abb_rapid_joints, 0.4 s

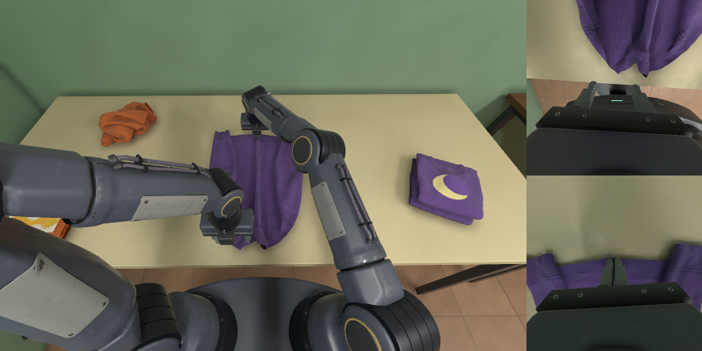R joints -18 83 8 28 -37 62 30, 721 22 19, 30 0 -95, 0 -100 0, 2. L joints -54 17 -19 134 -15 42 48, 261 77 104, 0 -1 -100, 0 -100 1, 65. Torso joints 477. Base. Head 0 54. Camera 46 0 680, 58 0 -81, 0 -100 0
T_ROB_R: MoveAbsJ [-17.9,83.4,7.9,27.6,-36.6,62.0,30.5], vmax, fine, tool0;
T_ROB_R: g_MoveTo 2.3;
T_ROB_L: MoveAbsJ [-54.2,17.4,-19.3,134.1,-15.4,41.9,47.9], vmax, fine, tool0;
T_ROB_L: g_MoveTo 64.6;
Set_torso [476.7];
Set_base [0.0,0.0,0.0];
Set_head [-0.1,54.3];

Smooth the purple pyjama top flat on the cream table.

T_ROB_R: MoveAbsJ [-17.9,83.5,7.9,27.5,-36.6,62.0,30.4], vmax, fine, tool0;
T_ROB_R: g_MoveTo 0.0;
T_ROB_L: MoveAbsJ [-46.1,3.0,-25.6,133.5,-22.2,53.3,35.3], vmax, fine, tool0;
T_ROB_L: g_MoveTo 40.5;
Set_base [0.0,-0.1,0.0];
